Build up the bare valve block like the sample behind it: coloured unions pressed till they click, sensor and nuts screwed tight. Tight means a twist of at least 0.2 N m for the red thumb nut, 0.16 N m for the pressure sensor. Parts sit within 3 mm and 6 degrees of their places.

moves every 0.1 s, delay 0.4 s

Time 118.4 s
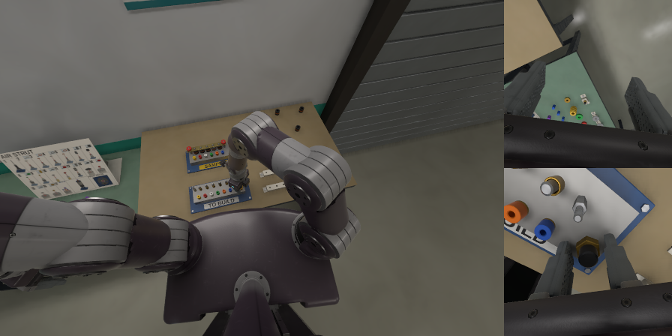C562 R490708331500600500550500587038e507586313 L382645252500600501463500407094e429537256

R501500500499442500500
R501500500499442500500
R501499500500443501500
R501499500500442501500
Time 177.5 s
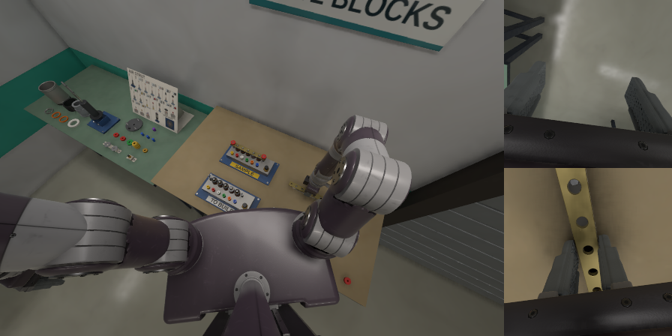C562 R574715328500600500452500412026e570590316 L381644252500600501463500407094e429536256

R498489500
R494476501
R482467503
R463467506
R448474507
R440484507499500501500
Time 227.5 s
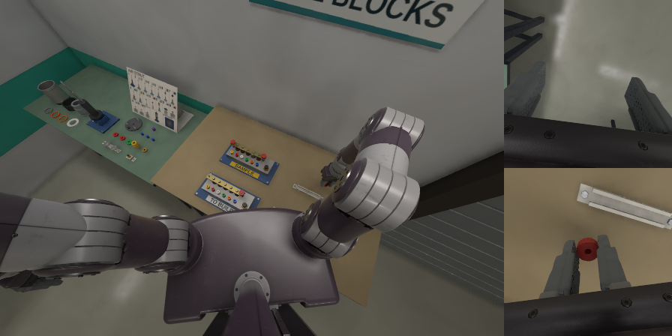C562 R589698335501600499400501493025e575577308 L381642252500600501463500407094e430536256

R451492528501447501500
R447492522500448501500
R443491517500448501500
R440492512500448502500e467501501 Le500499500
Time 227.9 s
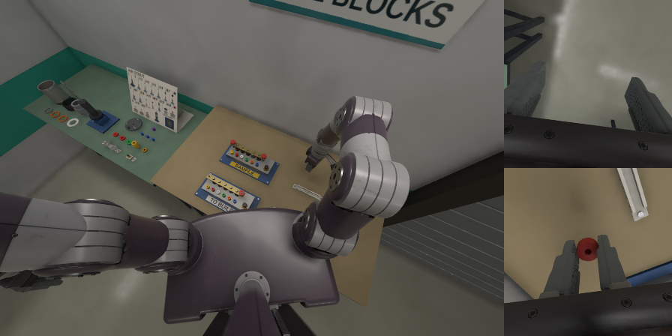C562 R572694353501600499436500423025e564578317 L381642252500600500463500407094e430536256

R437492507500448502500
R435492501500449501500
R433493496500451501500
R433493492500453502500
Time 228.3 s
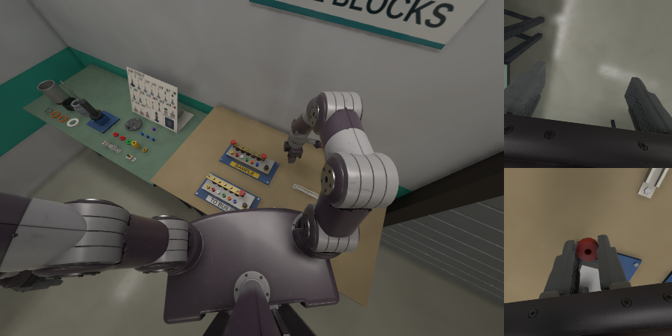C562 R551691361502600500500500400025e550577322 L381642252500600500463500407094e430536256

R433493488499455502500
R434493486499458501500
R435493483500460501500
R436494481500461501500
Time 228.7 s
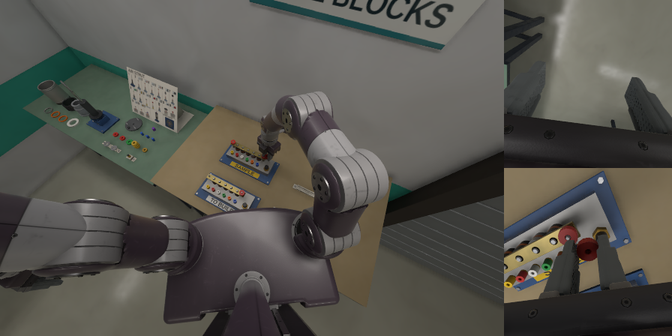C562 R519688362502600500576499435025e535577320 L382643252500600500463500407094e430536256

R436495479499463501500
R436496477499464502500
R440502476499467502500
R444508476500470501500
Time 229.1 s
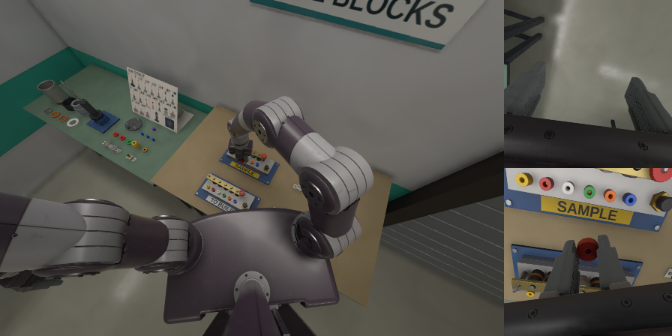C562 R493685356502600501599498486025e519577316 L382643252500600500463500407094e430536256

R459514482500478501500
R478517490500488502500
R491513496500494502500
R498505499500498501500
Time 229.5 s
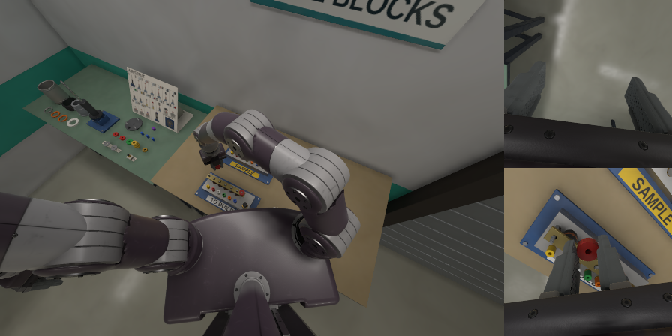C562 R462685345501600500590499544025e504582311 L382643252500600500463500407094e430536257

hold
hold
hold
hold
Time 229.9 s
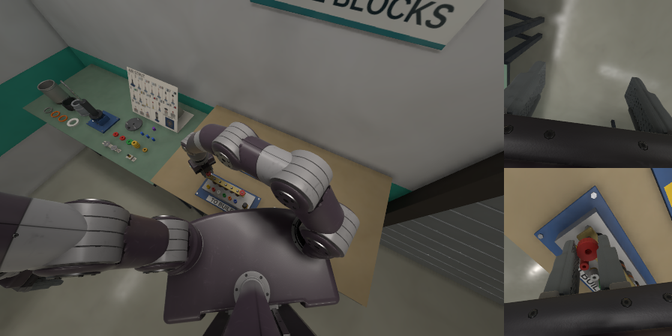C562 R454690341500600500581499559025e497589309 L382643252500600501463500407094e431535257

R501499499
hold
hold
R501499499
R501500498
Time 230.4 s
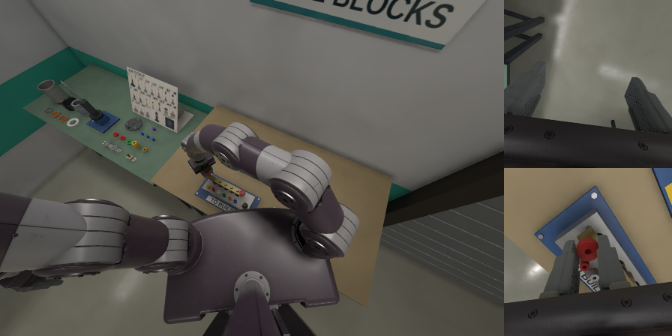C562 R453691340500600500581500559025e497590309 L382643252500600501463501407094e430536256

R502501498
R502502498
R502504499
R501505499
R501505500
R500507500
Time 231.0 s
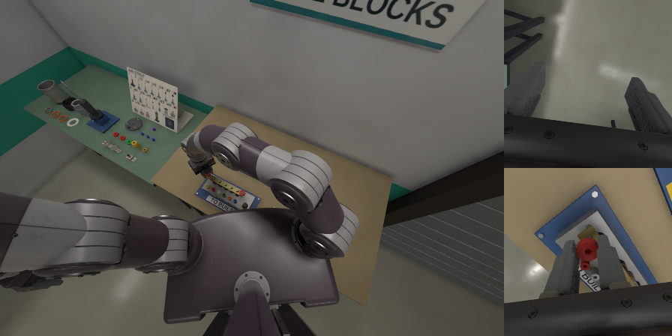C562 R453691340500600500581500559025e497589309 L382643252500600501463500407094e430536256

R500499500
R500499499
hold
hold
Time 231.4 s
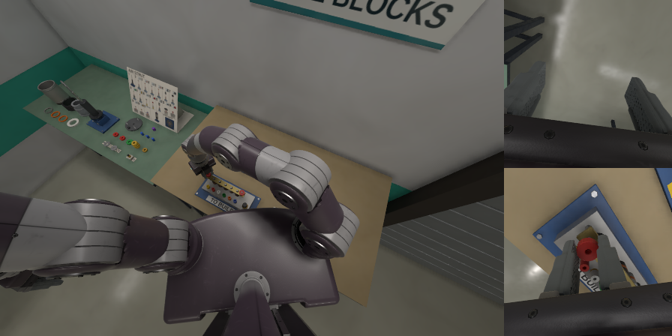C562 R453692340500600501581499559025e496590309 L382642252500600501463501407094e430536257

hold
hold
R501497499
R502495499
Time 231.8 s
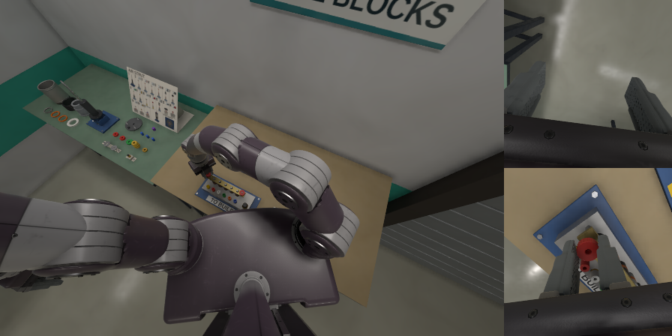C562 R453692340500600500581499559025e497590309 L382643252500600501463501407094e430536256

hold
hold
hold
hold
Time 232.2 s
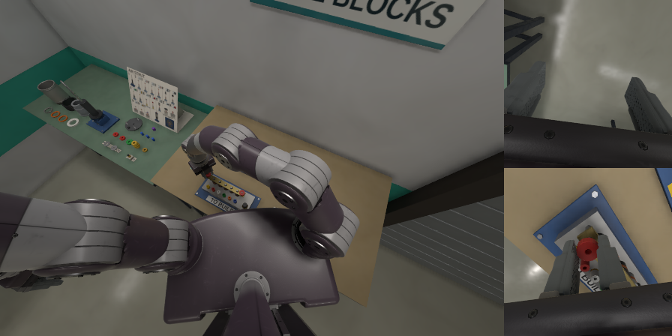C562 R453692340500600500581500559025e497590309 L382642252500600501463500407094e430536256

hold
R501500499
R502502499499500500500
R502504499
R501504500
R500505500
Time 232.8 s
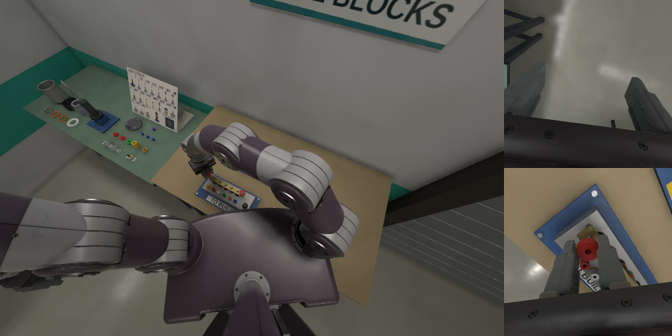C562 R454691340500600500581500559025e497589308 L382642252500600501463500407094e430536256

R500508500
R501500500
hold
hold
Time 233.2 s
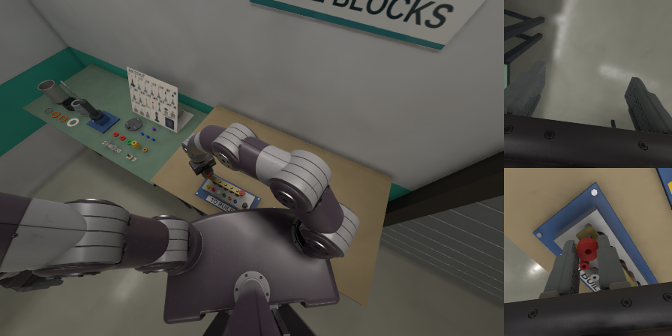C562 R454692340500600499581500559025e496590309 L382642252500600501463501407094e430536257

hold
hold
hold
R501498500
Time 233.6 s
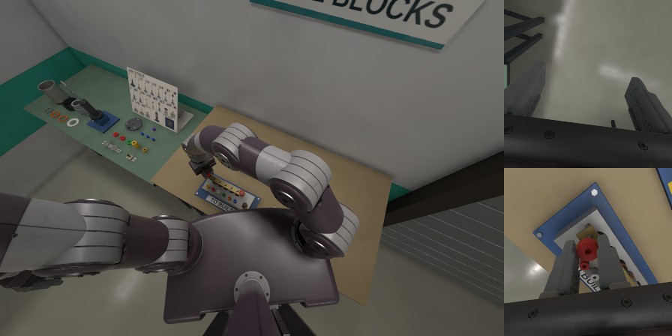C562 R454692340500600499581500559025e497590309 L382643252500600501463501407094e430536257

R501496500
R500496500
hold
hold
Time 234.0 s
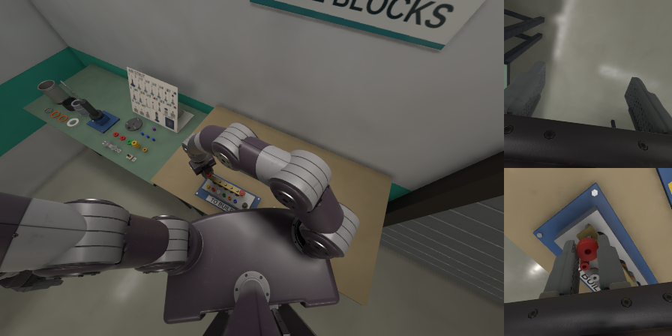C562 R454692340500600500581500559025e497590309 L382642252500600501463501407094e430535257

R501499500
hold
R501500500501500501500
hold
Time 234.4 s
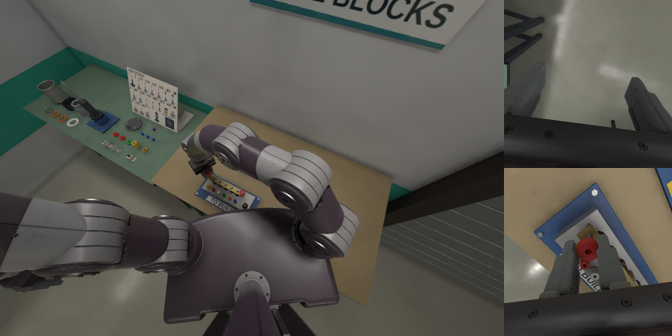C562 R454691340500600499581500559025e497589309 L382642252500600501463500407094e430535256

R502502499
R502504499
R501505500
R501506500
R501507499
R501506499
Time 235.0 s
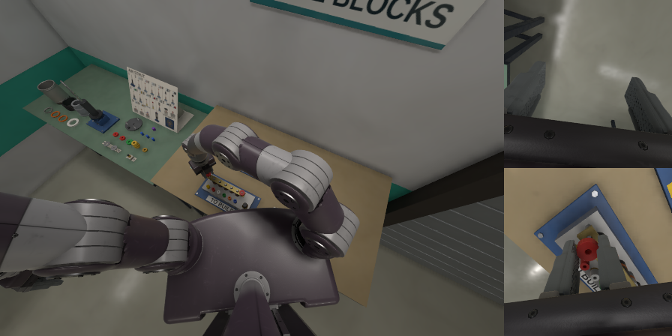C562 R454691340499600500581500559025e497589309 L382642252500600501463500407094e430536257

R501505499
hold
hold
hold
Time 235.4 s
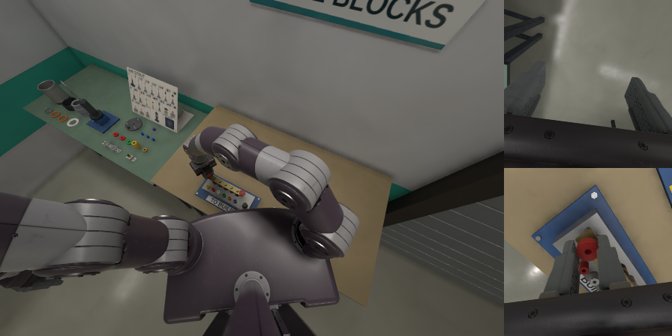C562 R454694340500600500581500559025e496591309 L382643252500600501463500407094e430536256

R501501499500524500500
R501501499500549500500
R501501499500557500500
R501501499500557500500
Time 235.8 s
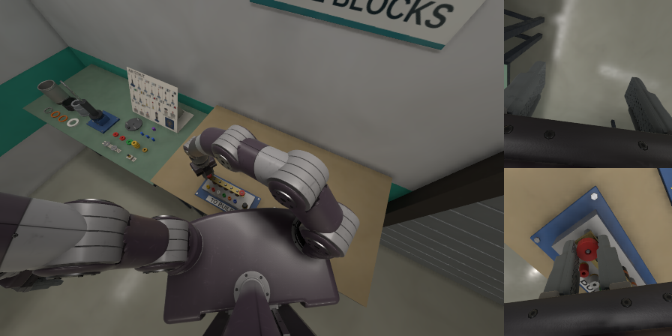C562 R453695340500600501581500559025e496592309 L382642252500600501463500407094e430536256

R501501498500558500500
R501501498500558500500
R501501498500558500500
R501501498500558500500
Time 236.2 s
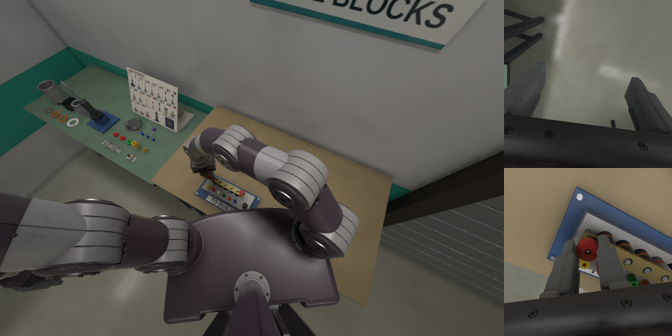C562 R454695340500600501600500504025e496592309 L382643252500600501463500407094e430536257

R501501498500558500500
R501501498500558500500
R501501498500558500500
R501500498500558500500
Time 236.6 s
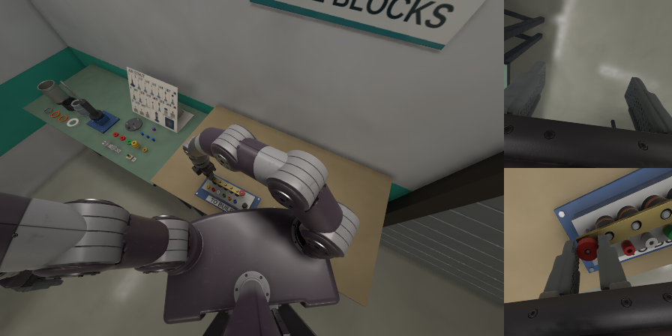C562 R454695340501600500567500426025e496592309 L382642252500600500463500407094e430536256

R501500498500558500500
R501500498500558500500e501504498 Le499500500
R501500498500558500500
R501500498500558500500
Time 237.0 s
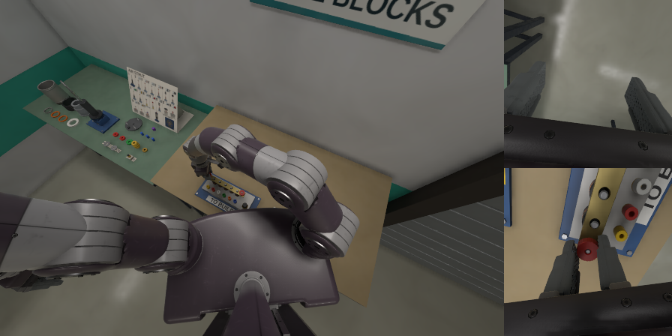C562 R454695340501600500485500401025e495592310 L382643252500600500463500407094e430536256

R500500498500558500500
R500500498500558499500
R500500498500558499500
R500500498500558500500
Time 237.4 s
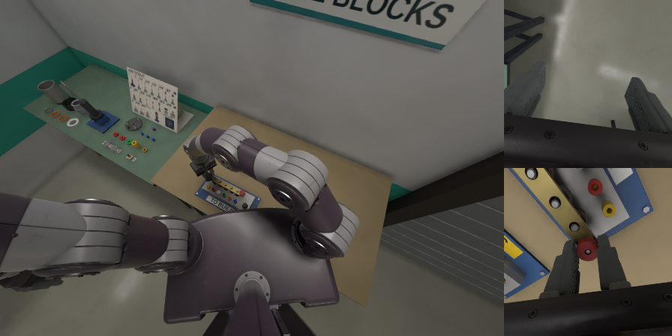C562 R454696340500600499414500449025e496593309 L382643252500600500463500407094e430536256

R500500498500558500500
R500500498500558500500
R500500498500558500500
R500500499500558500500
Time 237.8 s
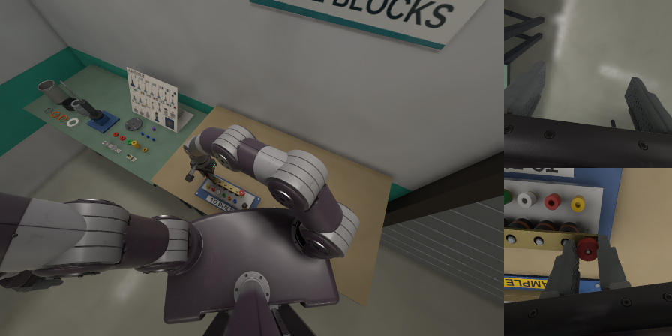C562 R453696340500600499406500534025e496593309 L382643252500600500463500407094e430536256

R501500499500558500500
R501500499500554500500
R501499499500533500500
R500499498500512500500
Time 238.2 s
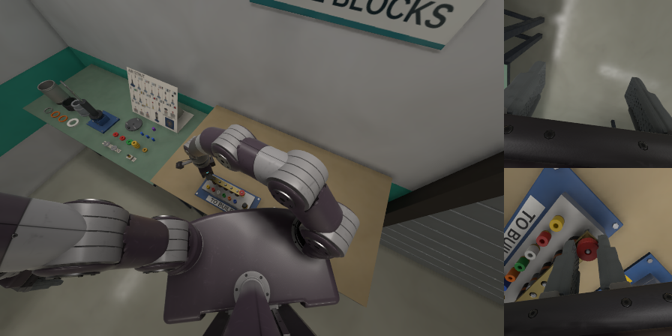C562 R453696340499600500467500594025e496592309 L382643252500600500463500407094e430536256

hold
hold
R500499498500477500510
R500499498500454500508
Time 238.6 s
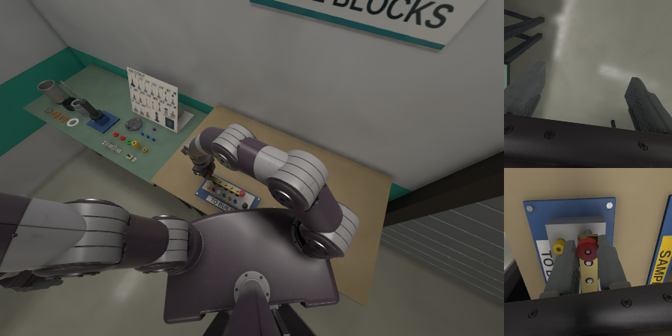C562 R454696340499600500537500593025e496592310 L382643252500600501463500407094e430536256

R501499498500446500500e501504499 Le499500501
R501499499500446500500
R502499500500446500500
R502499500499446500500
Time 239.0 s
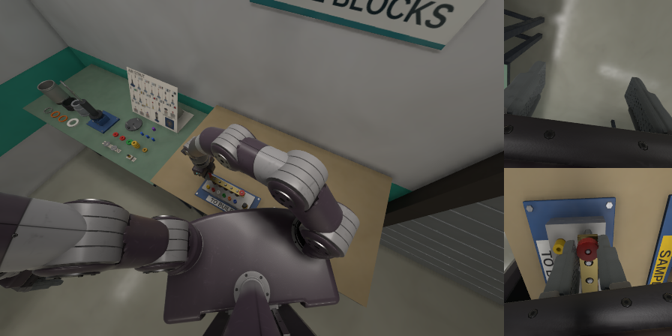C562 R453696340499600500526500597026e496592309 L382643252500600500463500407094e430536256

R501500500499446500500
R501500500500447500500
R501499499500446500500
R501499499500446500500
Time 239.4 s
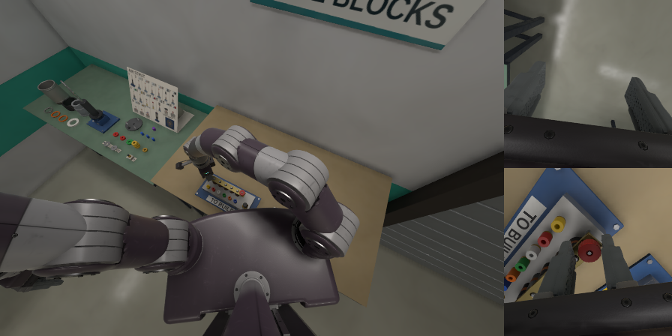C562 R454696340500600500446500584033e496592309 L382643252500600501463501407094e430536257

R501499500500447500500
R502499500500447500500
R502500499500446500500
R501500499500446500500
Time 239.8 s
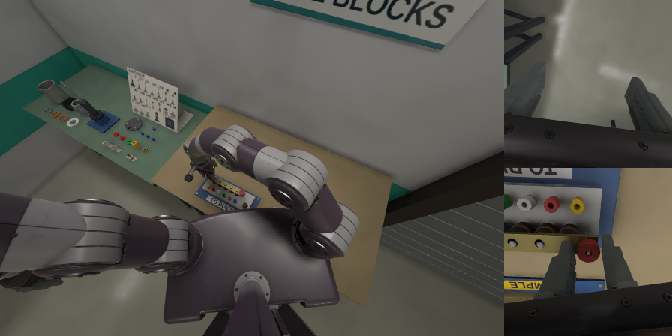C562 R454696340500600499401500517033e496593309 L382643252500600501463500407094e430536256

R501499500500446500500
R501499500500446500500
R501499500500446500500
R501499500500447500500e501503499 Le500500500
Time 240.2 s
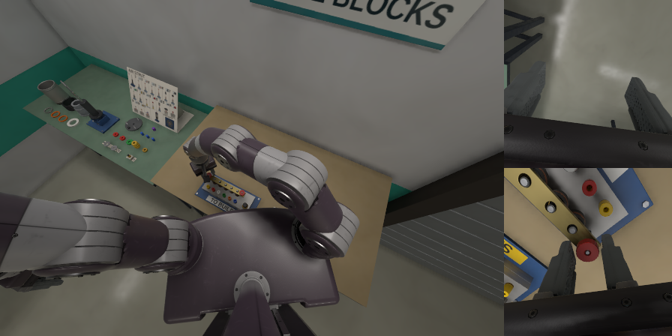C562 R454696340501600500421500439033e496592309 L382643252500600501463500407094e430536256

R501499500500447500500
R501499499500446500500
R501499500500446500500
R501499500500447500500
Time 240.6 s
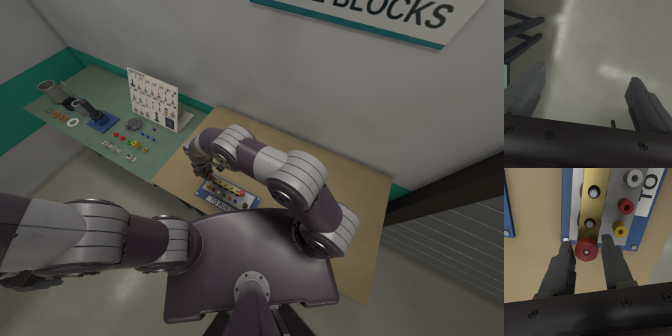C562 R454696340500600500491500400033e496592309 L382643252500600501463500407094e430536256

R501499500500447500500
R501500500500446500500
R501500499500446500500
R501499499500446500500
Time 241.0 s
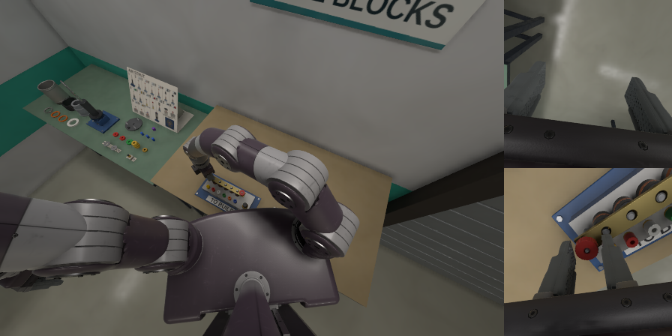C562 R454696340500600500568500426033e496592309 L382642252500600501463500407094e430535257

R501499499500446500500
R501500500500450500500
R501500500500469501500
hold
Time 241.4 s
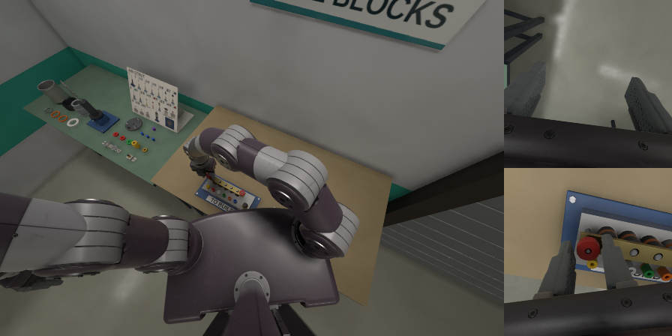C562 R454696340500600500600500500033e496592309 L382643252500600501463500407094e430535256

R501499500500499500500
hold
R501499499
R501499499500504500467
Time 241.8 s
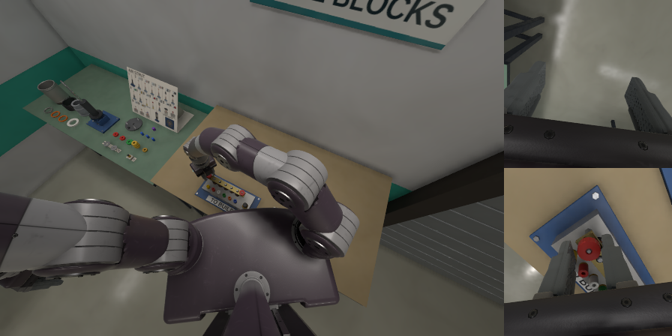C562 R454696340500600500578500563033e496592310 L382643252500600501463500407094e430535257

R501499499500523500500
R501499500500544500500
R500499499500553500500e501503498 Le499500500
R501499499500554500500
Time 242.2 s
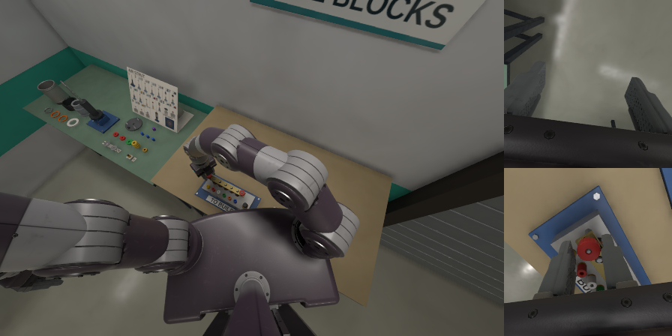C562 R454696340500600500577500564033e496592309 L382643252500600501463500407094e430535256

R501499499500553500500
R501499499501554500500
R501499499501554500500
R501499499500553500500
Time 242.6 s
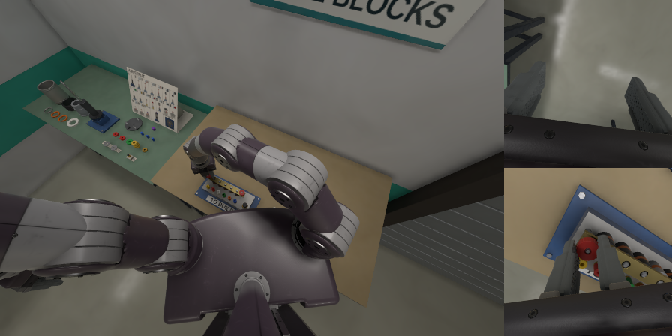C562 R454696340500600500599500513024e496592309 L382643252500600500463500407094e430536256

R501499499500554500500
R501499499500554500500
R502499499500553500500
R502499498500554500500
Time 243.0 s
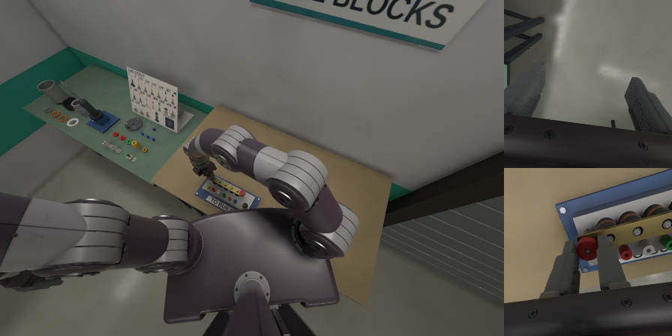C562 R454696340501600501577500436024e496592309 L382643252500600500463500407094e430536256

R502499498500554500500
R502499498500554500500
R502500498500554500500
R501500498500554500500
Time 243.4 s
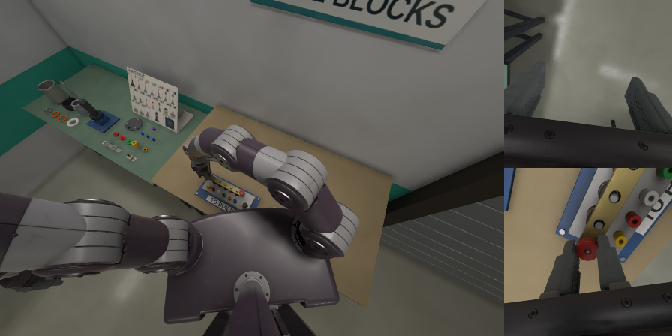C562 R454696340501600500505500400024e496592309 L382643252500600500463500407094e430536256

R501500498500554500500
R501500497500554500500e501503498 Le498501500
R501500497500554500500
R501500497500554500500
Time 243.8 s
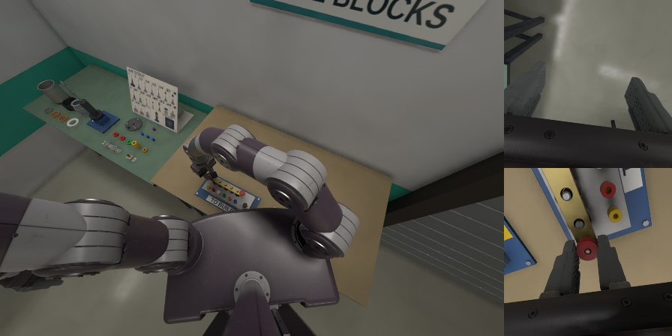C562 R454696340501600500430500429024e496592310 L382643252500600500463500407094e430536256

R501500497500554500500
R501500497500553499500
R500500497500554499500
R500500498499554500500
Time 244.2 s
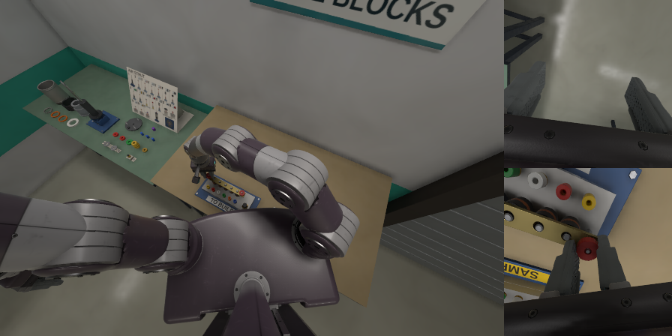C562 R454696340500600499400500504024e496593309 L382643252500600500463500407094e430536256

R500500498499554501500
R500500498500554500500
R500500498500553500500
R500500498500549501500
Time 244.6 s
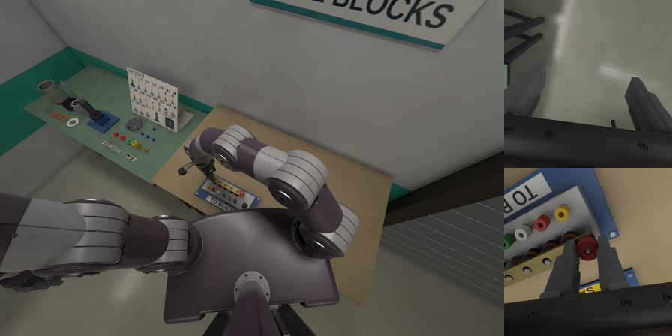C562 R454696340500600500435500576024e496592309 L382643252500600500463500407094e430536256

R500500498500531501500
R500500498500510501500
hold
hold
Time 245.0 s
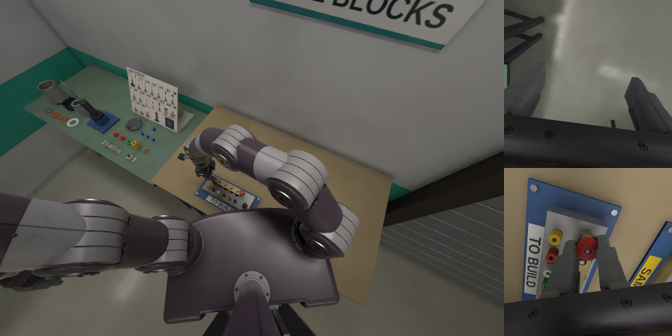C562 R454696340500600500502500600024e496592310 L382643252500600501463500407094e430536256

R501499499500500500500
hold
hold
hold
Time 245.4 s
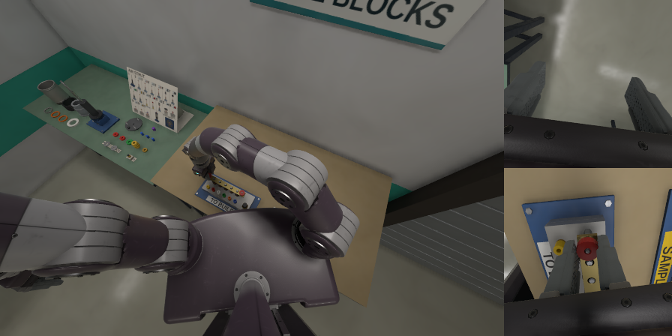C562 R454696340500600500540500592024e496592309 L382643252500600500463500407094e430536256

R501499499500500500500
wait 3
R501499499500476500510
R500500499500453500509
R500500499500447500500
R501499499500447500500
R501499500500446501500
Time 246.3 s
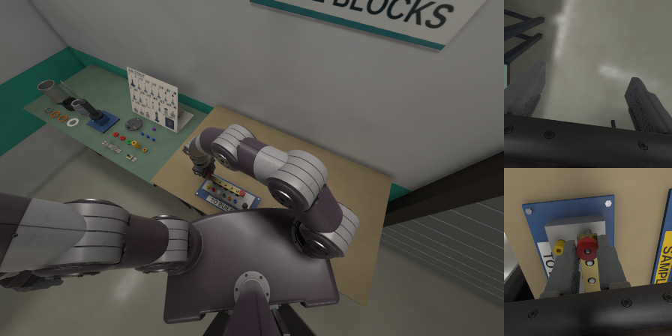C562 R454696340500600500540500592024e496592310 L382643252500600500463500407094e430536256

R501499500499446500500
R501499500500446500500
R501499499500447500500
R501499499500446500500
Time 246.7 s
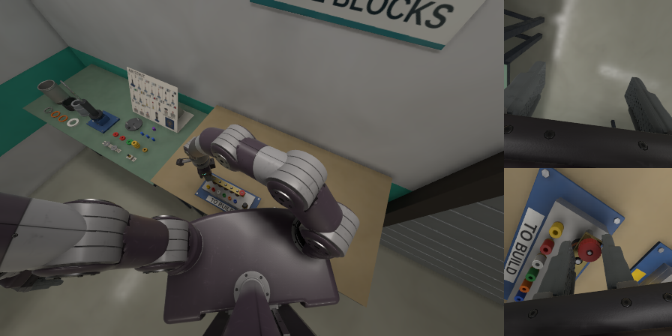C562 R454696340500600500465500594033e496592310 L382643252500600501463501407094e430536257

R501500499500446500500
R502500500500447500500
R501499500500447500500
R501499500500446500500
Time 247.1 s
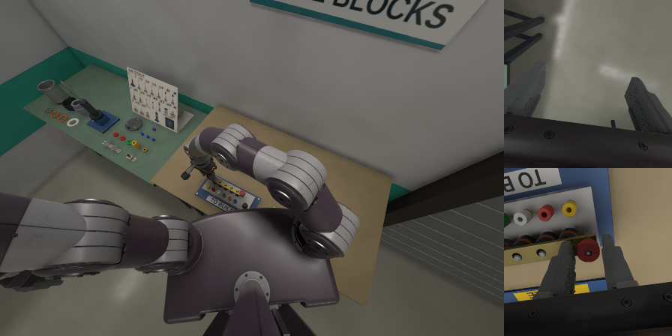C562 R454696340500600500412500547033e495592310 L382643252500600501463500407094e430536256

R501499500500446500500
R501499500500446500500
R501499499500447500500
R501499499500447500500e501503498 Le499500501
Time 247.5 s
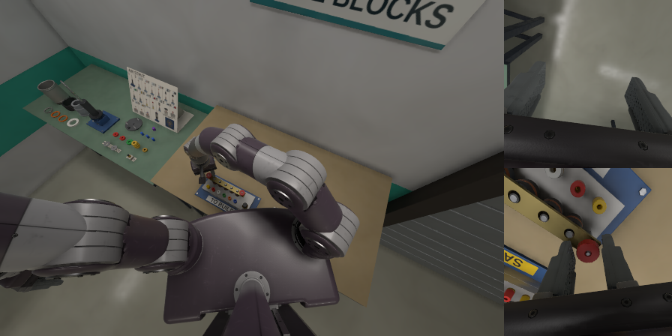C562 R454696340500600500410500457033e495592310 L382643252500600501463500407094e430536256

R501499500500446500500
R501499500500447500500
R501499500500447500500
R501499500500446500500
